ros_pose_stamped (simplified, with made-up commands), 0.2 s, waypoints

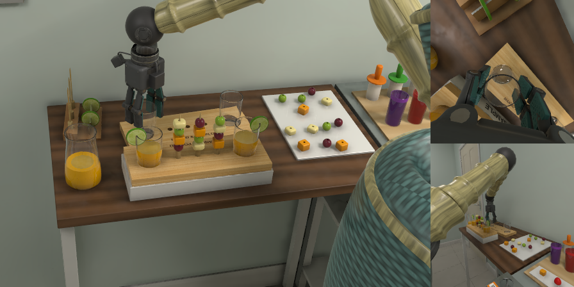R 801 84 79, 0 0 -100, 23 -97 0, 57. Base. Camera -300 770 955, 62 -51 -59, -60 -80 7
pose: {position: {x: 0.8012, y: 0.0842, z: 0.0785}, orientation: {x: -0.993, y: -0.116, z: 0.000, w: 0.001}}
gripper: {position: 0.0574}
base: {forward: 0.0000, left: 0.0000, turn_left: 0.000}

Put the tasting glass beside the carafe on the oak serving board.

pose: {position: {x: 0.8014, y: 0.0840, z: 0.0763}, orientation: {x: -0.993, y: -0.116, z: 0.000, w: 0.000}}
gripper: {position: 0.0498}
base: {forward: -0.0001, left: 0.0000, turn_left: 0.000}
